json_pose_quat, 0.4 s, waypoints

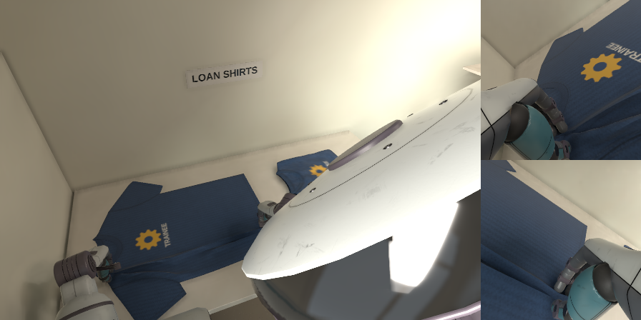R 637 -195 20, 1 0 -100, 100 0 1, 14, tips 22 43 151, 29 76 153, 6 79 153. L 639 410 19, 1 0 -100, -100 1 -1, 15, tips 22 -42 152, 30 -76 153, 6 -79 153. Base. Camera -43 155 959, 74 -26 -62, -34 -94 -1
{"right": {"position": [0.637, -0.195, 0.020], "rotation": [0.001, 0.709, 0.705, 0.004], "gripper": 0.014, "thumb": [0.022, 0.043, 0.151], "index": [0.029, 0.076, 0.153], "middle": [0.006, 0.079, 0.153]}, "left": {"position": [0.639, 0.410, 0.019], "rotation": [0.002, -0.705, 0.709, -0.003], "gripper": 0.015, "thumb": [0.022, -0.042, 0.152], "index": [0.030, -0.076, 0.153], "middle": [0.006, -0.079, 0.153]}, "base": [0.000, 0.000, 0.000]}

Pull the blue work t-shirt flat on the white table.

{"right": {"position": [0.636, -0.195, 0.016], "rotation": [-0.001, 0.709, 0.705, 0.002], "gripper": 0.049, "thumb": [0.021, 0.022, 0.153], "index": [0.030, 0.093, 0.155], "middle": [0.006, 0.093, 0.154]}, "left": {"position": [0.639, 0.410, 0.015], "rotation": [-0.001, -0.705, 0.709, -0.001], "gripper": 0.048, "thumb": [0.021, -0.022, 0.153], "index": [0.030, -0.093, 0.154], "middle": [0.006, -0.093, 0.154]}}
